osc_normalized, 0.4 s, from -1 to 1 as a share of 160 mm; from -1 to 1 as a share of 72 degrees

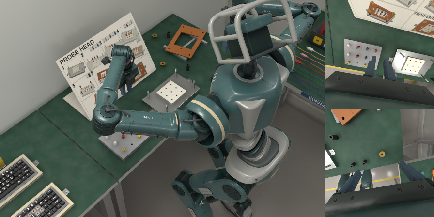R 301 -340 140, 1 1 -100, 0 -100 -1, 110. L 434 212 166, 0 0 -100, 0 -100 0, 22. Base. Camera -385 871 1357, 43 -45 -78, -74 -68 -1

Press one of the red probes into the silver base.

[0.000, 0.000, 0.000, 0.000, 0.000, 0.000, -1.00, -0.100, 0.450, -0.284, 0.001, 0.004, 0.007, 0.60, 0.000, 0.000, 0.000]
